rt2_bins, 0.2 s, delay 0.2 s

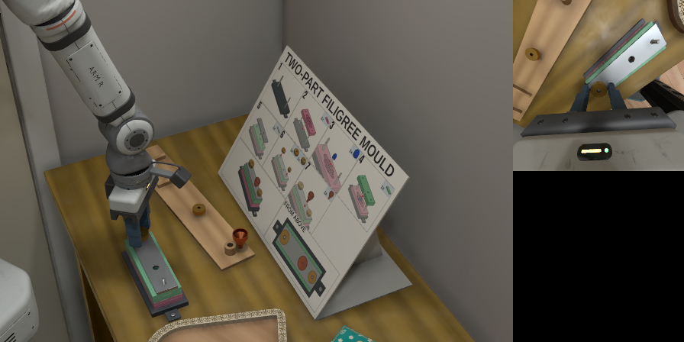R 360 -159 65, 0 0 -100, -95 -32 0, 36. Base. Camera -438 -882 1093, 65 40 -65, 52 -86 0

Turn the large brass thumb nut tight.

0 128 128 128 128 128 153 172 128 128 128
